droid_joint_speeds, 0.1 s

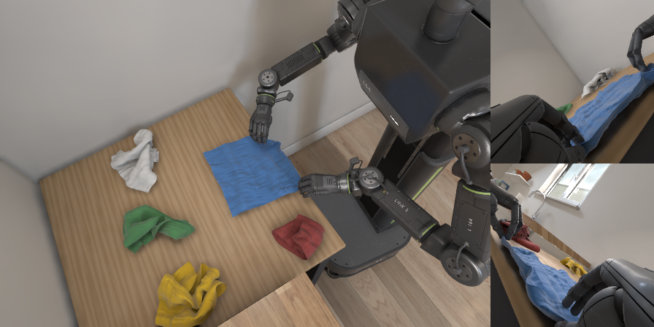R joints -28 32 5 105 110 -50 -86, 345 -215 841, 28 53 -80, 53 61 59, 15, tips 13 25 105, 17 53 105, 3 53 105, -11 54 102, -23 56 92. L joints 3 37 -78 118 -64 -50 93, 306 -5 841, 49 -34 -80, -76 29 -58, 0, tips 14 -38 102, 18 -49 106, 3 -45 104, -11 -42 102, -23 -44 92. Torso joints 793. Base. Camera 567 368 1802, -11 -48 -87, -92 38 -9

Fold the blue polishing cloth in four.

[-0.02, 0.00, 0.01, 0.01, 0.00, 0.00, 0.00, 0.75, 0.000, 0.000, 0.000, 0.000, 0.000, 0.000, 0.000, 0.014, 0.000, 0.000, 0.000, 0.000, 0.000, 0.000, 0.000, 0.00, 0.00, 0.00, 0.00, 0.00, 0.00, 0.00, 1.00, 0.000, 0.000, 0.000, 0.000, 0.000, 0.000, 0.000, 0.000, 0.000, 0.000, 0.000, 0.000, 0.000, 0.000, 0.000, 0.000, 0.000, 0.000, 0.00]
